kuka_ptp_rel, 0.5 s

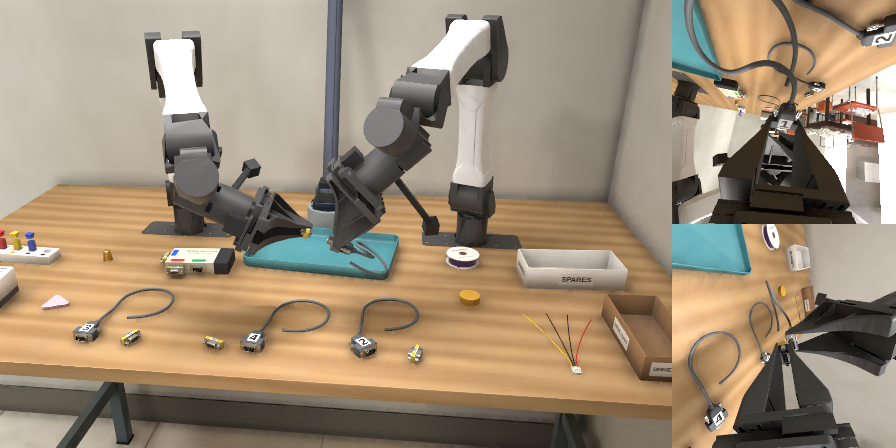R joints 23 19 101 27 32 39, 360 3 146, -7 89 -45, 1 45 89, 12. L joints 25 6 102 42 50 -48, 376 62 138, 8 -74 -67, 99 11 0, 32. Camera 1212 151 519, -91 -10 -39, -11 99 -1

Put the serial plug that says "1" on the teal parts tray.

R: PTP_REL {A1 0.62, A2 -0.01, A3 0.21, A4 -2.63, A5 0.76, A6 1.76}
R: GRIP(7.0)
L: PTP_REL {A1 1.34, A2 0.30, A3 -0.20, A4 0.78, A5 -0.47, A6 0.00}
L: GRIP(27.1)
